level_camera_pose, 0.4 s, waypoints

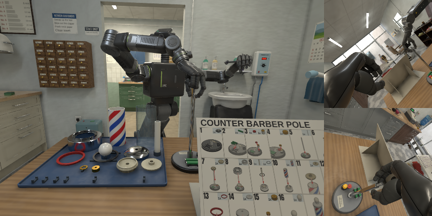R 134 83 651, 0 100 0, 74 0 -67, 21, tips 15 28 124, 24 65 125, 6 65 125, -10 40 66, -22 39 60. L 463 -29 950, -23 71 -66, 35 69 63, 16, tips 15 -31 124, 21 -62 125, 4 -62 126, -12 -62 122, -28 -65 109. Base. Camera 397, 0 22 98, 100 -2 0
R534521413500600500574500433021t500500500i500500500m500500500r500500500l500500500 L616493488477571434535569563016t500500500i500500500m500500500r500500500l500500500 B500500500

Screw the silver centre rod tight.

R534525413500600500574500433016t500501500i500499500m500499500r500500499l501500500 L616493488477571434535570563016i500499500
